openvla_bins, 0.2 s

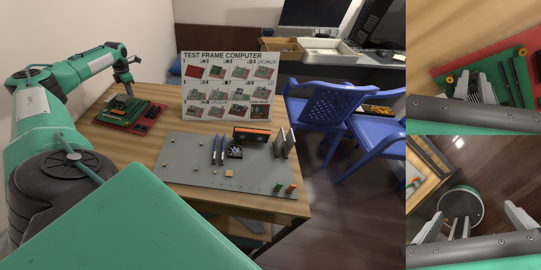R 431 148 257, 0 68 73, 77 47 -44, 110. L -369 -212 896, 0 68 73, 62 58 -53, 17. Base. Head 40 47. Camera 573, 0 -68 -73

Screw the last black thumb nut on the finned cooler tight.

128 128 128 128 128 128 255 126 127 129 130 79 75 65 128 128 128 128 128
